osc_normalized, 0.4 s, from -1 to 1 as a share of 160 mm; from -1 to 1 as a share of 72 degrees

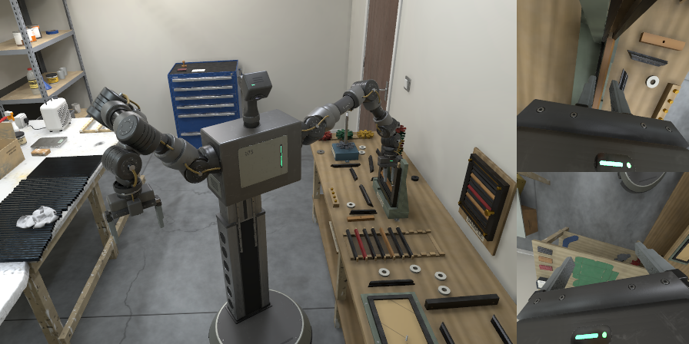R 379 -537 1357, 0 0 -100, 0 100 0, 110. L 95 754 937, 19 -10 -98, -50 -87 -1, 26. Base. Camera 1284 -655 2001, -76 42 -49, 50 86 -5

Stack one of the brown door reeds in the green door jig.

[0.000, 0.000, 0.000, 0.000, 0.000, 0.000, -1.00, -0.089, -0.250, 0.413, 0.000, 0.000, 0.000, 0.52, 0.000, 0.000, 0.000]
